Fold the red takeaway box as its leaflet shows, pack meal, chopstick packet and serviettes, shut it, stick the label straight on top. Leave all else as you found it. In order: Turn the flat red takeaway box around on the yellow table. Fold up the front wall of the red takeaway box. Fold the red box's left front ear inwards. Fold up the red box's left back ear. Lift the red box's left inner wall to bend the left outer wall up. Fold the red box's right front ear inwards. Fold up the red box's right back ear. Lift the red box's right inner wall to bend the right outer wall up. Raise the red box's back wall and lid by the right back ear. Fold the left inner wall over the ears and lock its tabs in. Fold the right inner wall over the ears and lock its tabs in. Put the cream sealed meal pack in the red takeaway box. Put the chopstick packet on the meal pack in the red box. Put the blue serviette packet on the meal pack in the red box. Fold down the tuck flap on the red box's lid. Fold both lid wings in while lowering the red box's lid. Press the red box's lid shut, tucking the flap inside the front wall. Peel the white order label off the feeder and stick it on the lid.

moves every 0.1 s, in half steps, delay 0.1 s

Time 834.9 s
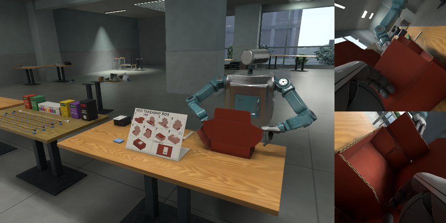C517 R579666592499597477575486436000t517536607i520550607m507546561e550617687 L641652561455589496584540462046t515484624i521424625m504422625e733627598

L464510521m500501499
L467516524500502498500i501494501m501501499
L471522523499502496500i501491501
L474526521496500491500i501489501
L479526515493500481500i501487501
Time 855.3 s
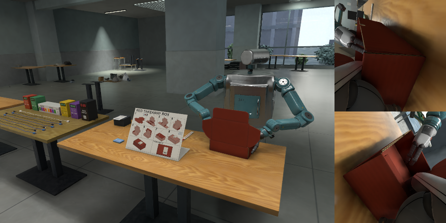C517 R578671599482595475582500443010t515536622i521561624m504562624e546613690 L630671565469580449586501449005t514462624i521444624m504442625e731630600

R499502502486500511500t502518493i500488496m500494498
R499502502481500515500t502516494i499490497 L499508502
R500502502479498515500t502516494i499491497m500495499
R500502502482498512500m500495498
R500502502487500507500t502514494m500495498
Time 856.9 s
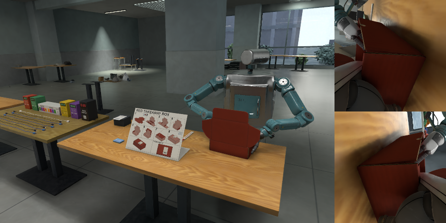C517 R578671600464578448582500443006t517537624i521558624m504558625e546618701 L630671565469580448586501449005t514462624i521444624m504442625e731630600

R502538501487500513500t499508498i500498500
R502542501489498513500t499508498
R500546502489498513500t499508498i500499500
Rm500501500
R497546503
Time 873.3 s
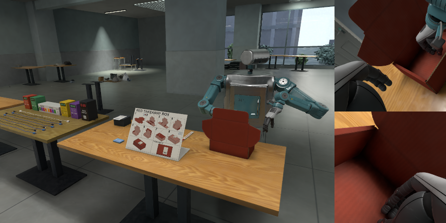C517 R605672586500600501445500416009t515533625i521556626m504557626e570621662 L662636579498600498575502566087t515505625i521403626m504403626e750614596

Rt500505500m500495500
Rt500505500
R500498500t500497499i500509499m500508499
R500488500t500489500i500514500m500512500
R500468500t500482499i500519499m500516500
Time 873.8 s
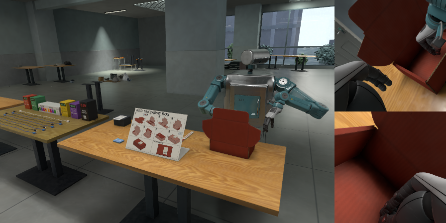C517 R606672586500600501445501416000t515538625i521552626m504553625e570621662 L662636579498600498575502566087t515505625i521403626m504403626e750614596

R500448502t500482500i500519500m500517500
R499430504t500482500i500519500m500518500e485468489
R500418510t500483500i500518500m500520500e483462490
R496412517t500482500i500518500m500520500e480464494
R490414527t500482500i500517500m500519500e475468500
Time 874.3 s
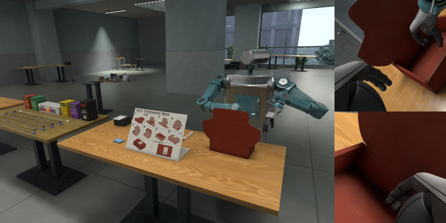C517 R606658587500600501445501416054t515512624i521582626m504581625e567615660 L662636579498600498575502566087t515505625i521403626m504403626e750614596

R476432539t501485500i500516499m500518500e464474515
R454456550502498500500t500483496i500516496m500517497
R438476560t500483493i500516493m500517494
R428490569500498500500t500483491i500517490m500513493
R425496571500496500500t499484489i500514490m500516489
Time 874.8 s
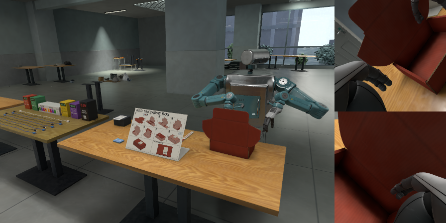C517 R597642599500600501446501416096t515484621i521609622m504610623e557609667 L662636579498600498575502566087t515505625i521403626m504403626e750614596

R425498571t497485488i500515488m500515488e440482594
R424498569502498500500t500490491m500512491
R422498568502498500500i500507495
R419500565
R415500559
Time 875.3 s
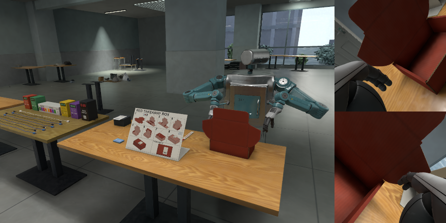C517 R577641617500600501449501414096t515465607i521629608m504630609e542605693 L662636579498600498575502566087t515505625i521403626m504403626e750614597

R412502554500504500500
R409504548500506500500
R407504549500506500500
R407504549500506500500
R409504548500506500500
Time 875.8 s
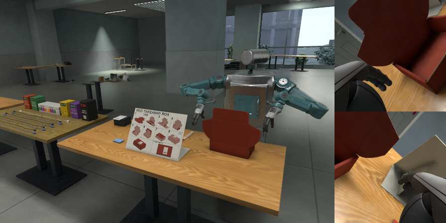C517 R553642632500600501446501416096t515464606i521630607m504630609e537596720 L662636579498600498575502566087t515505625i521403626m504403626e750614597

R408504547500506500500t500499500
R407504549500506502500
R407504549500506502500
R409504548500506500500
R409504548500506500500
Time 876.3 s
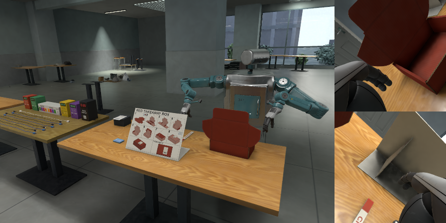C517 R529643645500600501442501419096t515464607i521630607m504630608e539585737 L662636579498600498575502566087t515505625i521403626m504403626e750614597

R409504548500508500500
R407504549
R412510546500506500500
R421516541500506502500
R440530531500504502500
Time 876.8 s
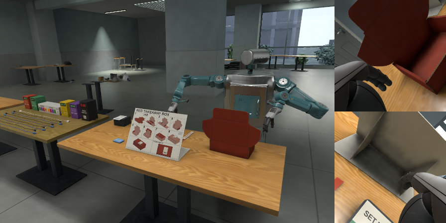C517 R505645657501600501438501422096t515464607i521630607m504630608e542580743 L662636579498600498575502566087t515505625i521403626m504403626e750614597

R463546519
R484552510500502500500
R497542503
R500526500
R502512500
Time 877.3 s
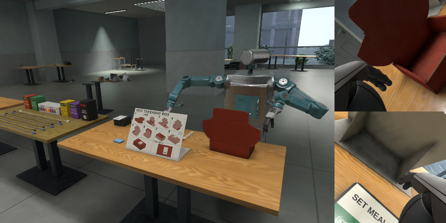C517 R495655662500600501436501423096t515464607i521630607m504630608e541582742 L662636579498600498575502566087t515505625i521403626m504403626e750614597

hold
R500500500
hold
R500504500t500505504i500494505m500495504
R500514500
R500526500t500504504i500494505m500495504
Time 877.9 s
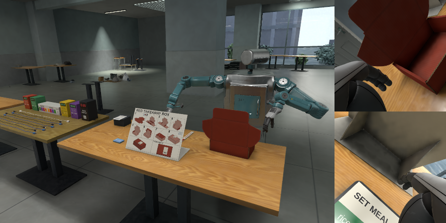C517 R496657662500600501436501423096t515464607i521629608m504629609e541583741 L662636579498600498575502566087t515505625i521403626m504403626e750614597

R500538500t500503503i500494504m500495504
R500544500i500494504m500495504
R500544500t500503502i500495504m500495504
R500538500t500503502i500496503m500495504
R500536500t500503502i500496503m500495503
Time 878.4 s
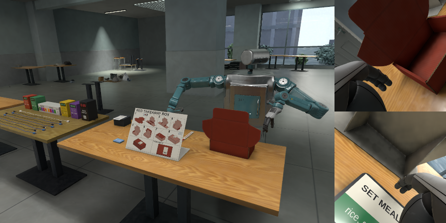C517 R496666662500600501436501423096t515470613i521619616m504621616e540587739 L662636579498600498575502566087t515505625i521403626m504403626e750614597

R500532502t500503502i500495504m500495504
R500522500t500504502i500495503m500495503
R500512500t500504503i500493504m500495503
R500508502t500504503i500498501m500494503
Rt500504502m500495503
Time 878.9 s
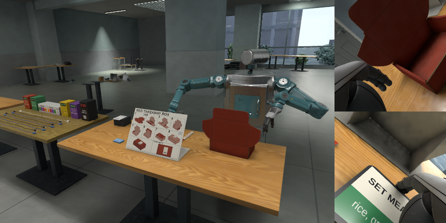C517 R496673662500600501436500423096t515476616i521613620m504613622e540590737 L662636579498600498575502566087t515505625i521403626m504403626e750614597

Rt500505502m500495502
Rt500499499m500495502
Rm500495501
hold
Rm500494500
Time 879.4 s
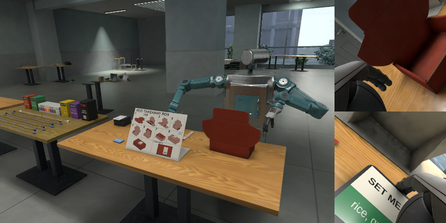C517 R496673662500600501436501423096t515478618i521613620m504606625e540590737 L662636579498600498575502566087t515505625i521403626m504403626e750614597

Rm500494500
Rm500494500
Rm500494501
Rt500502501i500496502m500498501
R500498500t500508504i500492503m500496501
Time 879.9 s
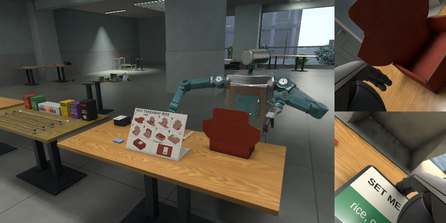C517 R496673662500600501436500423096t515477617i521613621m504600625e540590737 L662636579498600498575502566087t515505625i521403626m504403626e750614597

R500496500t500514505i500489503m500494500
R500490500t500515504i500489503m500493500
R500482498t500512503m500492500
R500472498t498509502i500489504m500489500
R500468498i500488504
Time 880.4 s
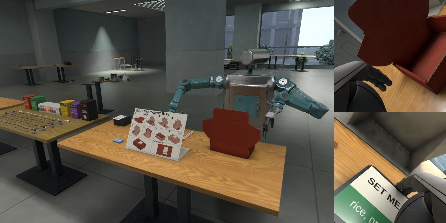C517 R496671662500600501436501423096t517484621i521610621m504601625e540589738 L662636579498600498575502566087t515505625i521403626m504403626e750614597

R500468498
R500474500
R500484500
Rt497507502m501489501
hold
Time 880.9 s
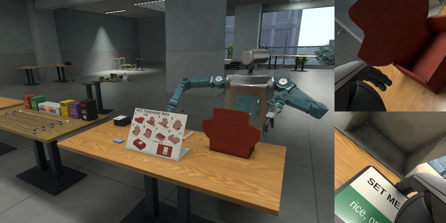C517 R496665662500600501436501423096t516484621i521610621m504601625e540586739 L662636579498600498575502566087t515505625i521403626m504403626e750614597

hold
R500478500
R500456500
R500428500
R503410497
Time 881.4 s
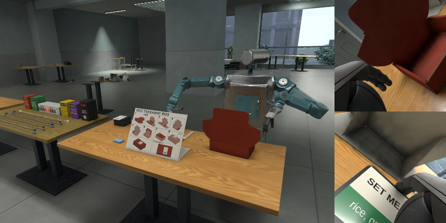C517 R496660662500600501436501424096t515483620i522610621m504601625e540585740 L662636579498600498575502566087t515505625i521403626m504403626e750614597

R518414488
R537432475500498500500
R559458461
R576478449500498500500t499508501i499488504
R587490442500496498500
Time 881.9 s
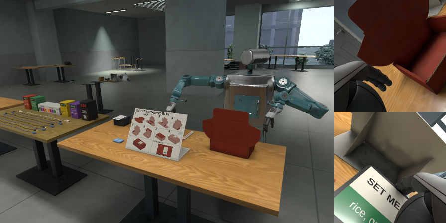C517 R505643656500600501436500423096t515483620i522610621m504601625e541580743 L662636579498600498575502566087t515505625i521403626m504403626e750614597

R589492442
R589494442500498500500
R589492442500498500500
R588492440500496500500
R589494442e491542434
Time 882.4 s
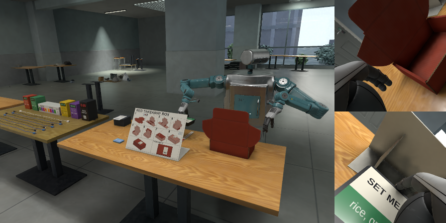C517 R528641640500600501438501422096t516483620i521610622m504600626e539588734 L662636579498600498575502566087t515505625i521403626m504403626e750614596

R589492442500496498500t497506502i499487504
R589492442
R589494442500496500500
R589494442500496500500
R589492442
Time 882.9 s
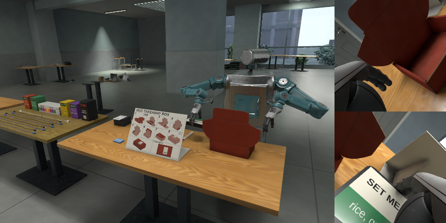C517 R552640625500600501440501420096t515482620i521609622m504600626e538600714 L662636579498600498575502566087t515505625i521403626m504403626e750614597

R589492442500498500500e521528400
R589492442500496500500e527522399
R589492442e534518401
R589494442500496500500e543516403
R589492442e550510406
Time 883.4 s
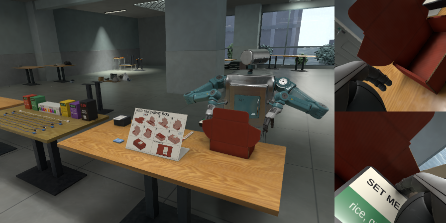C517 R575638609500600501442501418096t515482620i521609622m504600626e544608688 L662636579498600498575502566087t515505625i521403626m504403626e750614596

R589492442500498500500e555506411
R589492442500496498500e558502416
R587494442t499508502i499488503m500491500e562500422
R582498446e563498429
R564514450498498500500
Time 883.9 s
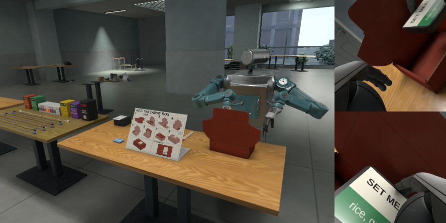C517 R598637594501600501444501417096t515482620i521608622m504600626e559609665 L662636579498600498575502566087t515505625i521403626m504403626e750614597

R541534457
R516558472500498500500
R498574482
R494580493
R496578499e502530518
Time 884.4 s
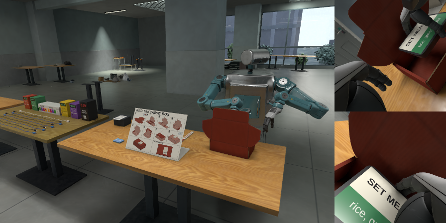C517 R605651585500600501445501416096t516482620i521608622m504600626e569613658 L662636579498600498575502566087t515505625i521403626m504403626e750614596

R498578500e504528518
R498574500e508528515
R500560502e509524512
R500546502e506518509
R500528500e503510505
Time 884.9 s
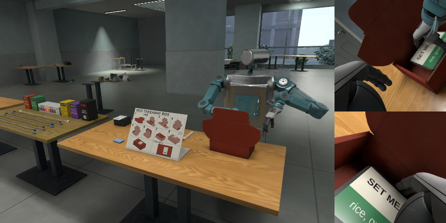C517 R605670585500600501445501416096t516482620i521608622m504600626e571621662 L662636579498600498575502566087t515505625i521403626m504403626e750614597

R500514500
R500506502
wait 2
R499508502t499504501i500494502m500495500
Rt499500500i500500501m500500501
Rt500499499i500501499m500501500
Rt500499499i500500499m500502500
Rt500499499i500501499m500503500
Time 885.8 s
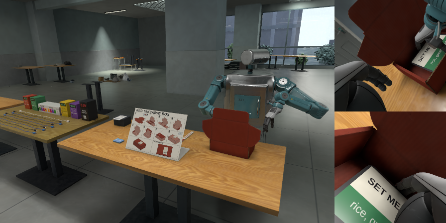C517 R605672585500600501445501416096t515480619i521611621m504600626e572622663 L662636579498600498575502566087t515505625i521403626m504403626e750614597

Rt497498499i500503498m500504500
Rt500496498i500506497m500512497
Rt499497498m500518493
Rt501500499i500502499m500517492
Rt504502501i500499501m500509495
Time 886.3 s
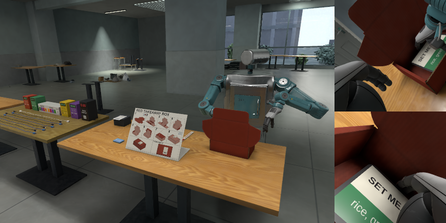C517 R605673585500600501445500416096t515476617i521615618m504611623e572623663 L662636579498600498575502566087t515505625i521403626m504403626e750614596

Rt501501501i500499501m500502499
Rt500502501m500498501
R500496498t499507503i500496502m500495502
R500490500t499499499i501500500m500499500
R502480500t502498500i500501500m500501500
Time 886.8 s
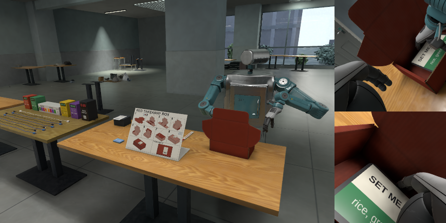C517 R605673585500600501445501416096t516480618i521614619m504615620e572623663 L662636579498600498575502566087t515505625i521403626m504403626e750614596

R500468500t500497499i500502499
R500456500t500499500
R500446500t499500500
R500436498
R500422498e490464482
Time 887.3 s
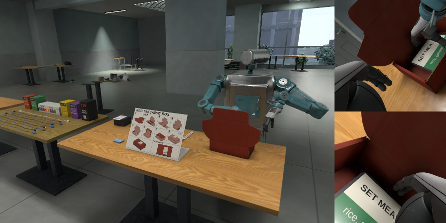C517 R605664585500600501445501416096t516478618i521616619m504616620e570620662 L662636579498600498575502566087t515505625i521403626m504403626e750614596

R497416505500498500500e484460485
R489420515500496500500e477464497
R475436535500490500500
R460456555500482500500
R449474570502476500500
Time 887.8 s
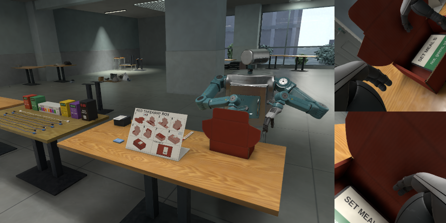C517 R603644589500600500448500414096t516478618i521616618m504616620e564611661 L662636579498600498575502566087t515505625i521403626m504403626e750614597

R442482577502474500500
R441484582500474500500
R444484583500474500500
R445484579502474500500e443468604
R446486577502476500500
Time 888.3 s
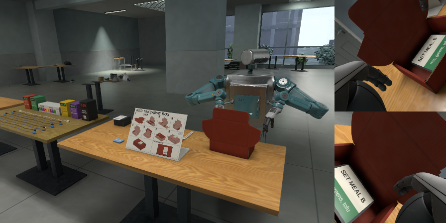C517 R588638609500600500470500405096t516478618i521616618m504616620e546609684 L662636579498600498575502566087t515505625i521403626m504403626e750614597

R454486564502480500500
R466490547502486500500
R481494525502492500500
R492498510
hold
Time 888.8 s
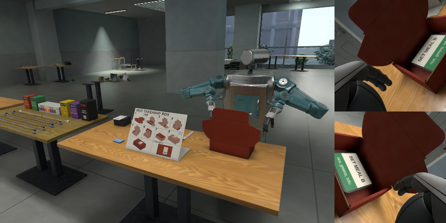C517 R578635624500600501485501401096t516478618i521616618m504616620e538601705 L662636579498600498575502566087t515505625i521403626m504403626e750614597

R500500500500500500500
hold
B500498497
B502494487
B504487474
R496502499 L496500501 B505479460
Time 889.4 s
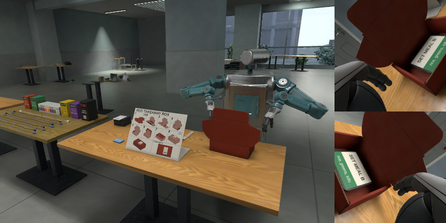C517 R576635626500600501484501401096t516478618i521616618m504616620e537601708 L660636580498600498576503565087t515505625i521403626m504403626e748614596

B506473448
B507469439
B508466433
B508463428
B508462426
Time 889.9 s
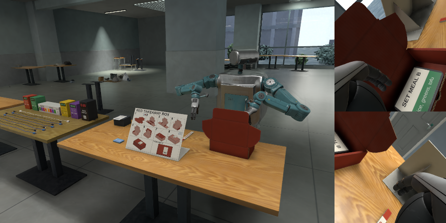C517 R547635652500600501464501407096t516478618i521616618m504616620e526601740 L620636590498600499588502548087t515505625i521403626m504403626e710614587

B508463428
B507466433
B507469439
B506474448
B505480459
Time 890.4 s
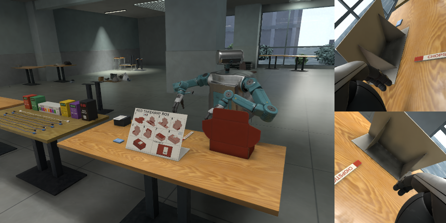C517 R519635694500600501441501419096t516478618i521616618m504616620e523601785 L573636615498600499597502523087t515505625i521403626m504403626e659614589

B503486472
B502493486
hold
hold
hold
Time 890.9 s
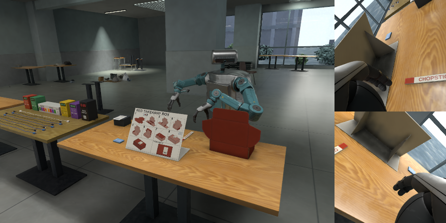C517 R513635710501600501434501425096t516478618i521616618m504616620e524601800 L559636627498600499599502514087t515505625i521403626m504403626e642614593

hold
hold
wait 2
Li499499500m500501500
Lt500502500i498497500m500517496
Lt500505499i496494499m500541482
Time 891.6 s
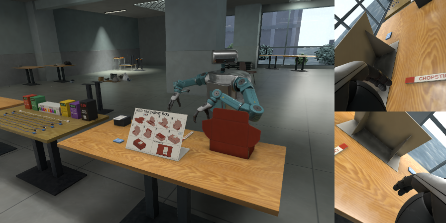C517 R513635710500600501434501425096t516478618i521616618m504616620e524601800 L559636626498600499599502514087t515505625i521402626m504403626e642614592

Lt500506499i495494498m502548459
Lt500505498m502533456
Lt501503499m502513470
hold
Lt500501500m500501496
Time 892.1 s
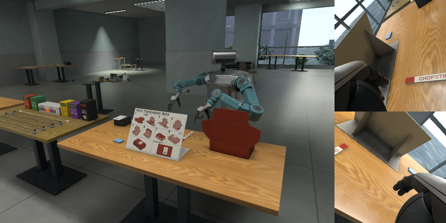C517 R513635710500600501434501425096t516478618i521616618m504616620e524601800 L559636626498600499599502514071t515511623i515395624m506456579e642614592

Lm500500498
hold
hold
L493502506500506500500t500495501i500505501
L484506512500512500500t500489501i500511501
L472510519500522500500t500488501i500513501
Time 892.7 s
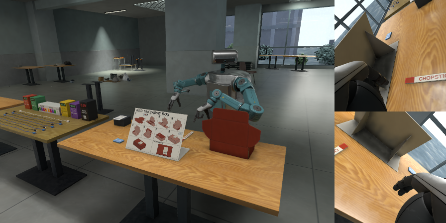C517 R513635710500600501434501425096t516478618i521616618m504616620e524601800 L559636627498600499599502513069t515511623i515397625m506456575e642614592

L461514526500530498500t500489499i500509498
L454516532500536498500t500490493i500509490
L452516532500538498500t500494495i500505493
L452516532502538500500t500496494i500502494
L453518534502538500500t500498498i500499500
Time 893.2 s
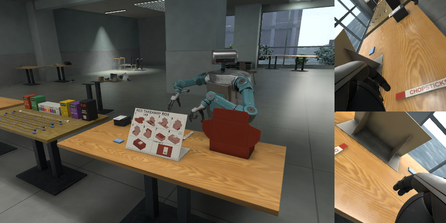C517 R513635710500600501434501425096t516478618i521616618m504616620e524601800 L549640633499600500599501486042t515493620i516416619m506456575e632617595

L453518534500538500500t500495498i500504499m500500499
L452518532500536500500t499499498i500500499
L459526528500532500500t500501498
L468538522500526500500
L483556514500514500500m500500501
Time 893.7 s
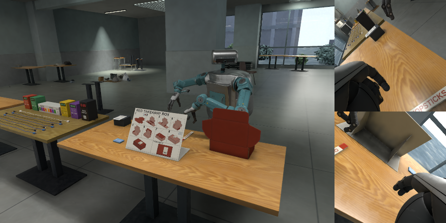C517 R513635710500600501434501425096t516478618i521616618m504616620e524601800 L537645642500600500589500454039t515490616i515416617m506456574e619618601

L493568506500506500500
L498574500
L500570500
L500554500
L500534500
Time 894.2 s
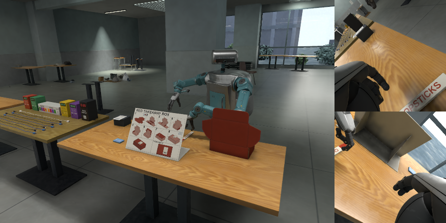C517 R513635710500600501434501425096t516478618i521616618m504616620e524601800 L534662644501600500585500448040t515491616i515415617m506456575e620624605

L500516500
hold
L500500500
hold
L500502500t500497496i500503496
L500510502t500495493i500505493
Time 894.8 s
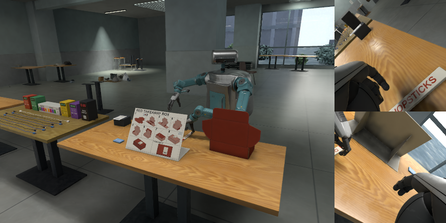C517 R513635710500600501434501425096t516478618i521616618m504616620e524601800 L534667644500600500585500448040t515491615i515416617m506456575e621626606

L501522506t500495493i500505493
L500534508t501496495i501504495
L500542508500502500500t501496497i501504497
L501540506t501495499i500504499
L501532504t501495499i501505500
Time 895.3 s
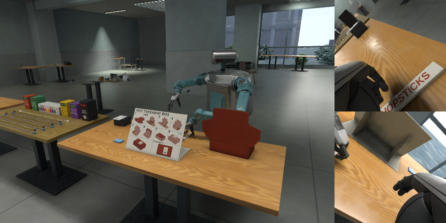C517 R513635710500600501434501425096t516478618i521616618m504616620e524601800 L534675645500600500585500447028t516483607i516424608m506456575e621629608

L500520502t501495500i501505500
L500510500i501505500
Lt500498500i500505500
Li500505501
Lt500498500i500504501
